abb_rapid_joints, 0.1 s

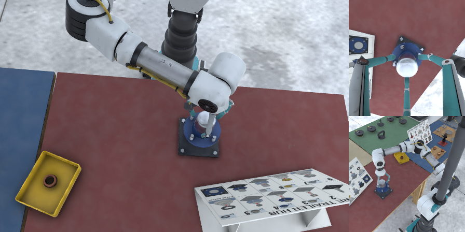R joints 110 6 -98 81 -75 87 69, 494 140 146, 0 0 -100, -100 -8 0, 76, tips 0 -44 199, 38 22 200, -40 23 200. Torso joints 287. Base. Camera 942 42 1116, -42 0 -91, -19 98 9
MoveAbsJ [110.0,5.9,-97.5,80.7,-74.7,86.6,68.7], vmax, fine, tool0;
g_MoveTo 76.3;
Set_thumb [0.0,-44.1,199.1];
Set_index [37.7,21.9,199.6];
Set_middle [-39.7,23.1,199.6];
Set_torso [287.3];
Set_base [0.0,0.0,0.0];

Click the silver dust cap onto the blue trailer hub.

MoveAbsJ [110.3,5.9,-97.3,80.5,-74.5,87.0,68.6], vmax, fine, tool0;
g_MoveTo 77.1;
Set_thumb [0.0,-44.8,199.1];
Set_index [38.6,22.2,199.8];
Set_middle [-39.6,22.3,199.7];
Set_base [-0.1,-0.1,0.0];
